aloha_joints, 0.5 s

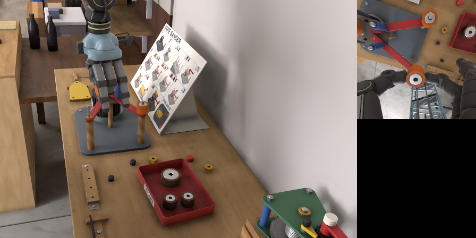R joints -20 16 -41 126 15 42 84, 533 -135 1061, 1 -1 -100, -42 -91 0, 31, tips 0 -30 157, 30 95 176, 0 25 160, -30 95 176. Torso joints 538. Camera -220 -833 1572, 75 43 -51, 53 -84 7
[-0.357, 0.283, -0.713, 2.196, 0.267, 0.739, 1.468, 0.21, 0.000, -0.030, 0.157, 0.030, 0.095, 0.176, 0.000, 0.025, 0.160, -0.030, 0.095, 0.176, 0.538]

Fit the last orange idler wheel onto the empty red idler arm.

[-0.382, 0.262, -0.679, 2.289, 0.264, 0.663, 1.424, 0.11, 0.000, -0.018, 0.152, 0.030, 0.095, 0.176, 0.000, 0.005, 0.150, -0.030, 0.094, 0.176, 0.538]
